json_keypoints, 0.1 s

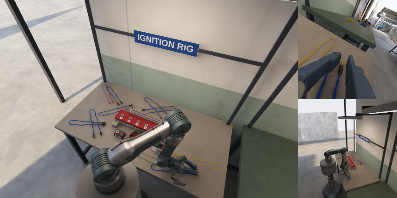R 162 -529 60, -11 -92 -38, -99 7 10, 19. Base. Camera -274 -226 1179, 70 4 -71, 7 -100 2
{"arm": {"points": [174.4, -419.3, 105.5, 181.0, -530.8, 57.6, 142.6, -528.1, 61.6]}, "base": [0.0, 0.0, 0.000]}

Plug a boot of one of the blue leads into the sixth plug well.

{"arm": {"points": [171.0, -419.1, 88.1, 177.9, -531.0, 41.2, 139.4, -528.2, 44.9]}}
